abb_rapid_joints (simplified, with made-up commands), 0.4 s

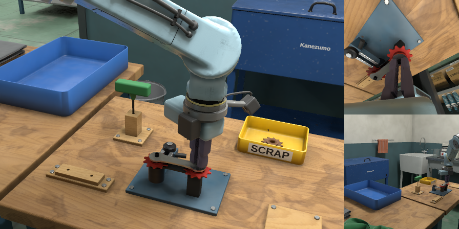R joints 10 43 -41 89 12 71 131, 520 -318 888, 0 1 -100, -50 -87 -1, 6. Torso joints 424. Camera -14 -439 1272, 83 27 -48, 33 -94 4
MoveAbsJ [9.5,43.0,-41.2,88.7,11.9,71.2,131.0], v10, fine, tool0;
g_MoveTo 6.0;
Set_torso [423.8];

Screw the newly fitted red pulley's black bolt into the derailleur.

MoveAbsJ [11.7,42.1,-37.7,88.3,9.2,70.2,121.1], v40, fine, tool0;
g_MoveTo 21.3;
